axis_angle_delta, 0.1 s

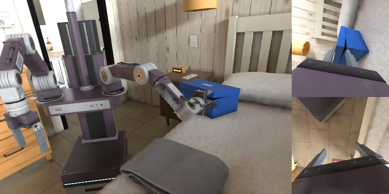R 481 -95 639, 0 0 -100, 44 90 0, 110. L 256 688 664, -73 67 -13, 9 -9 -99, 42. Camera 1081 320 1025, -93 5 -37, 9 99 -8

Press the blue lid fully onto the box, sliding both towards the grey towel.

right position: 0.0 0.0 0.0
left position: 0.0 0.0 0.0
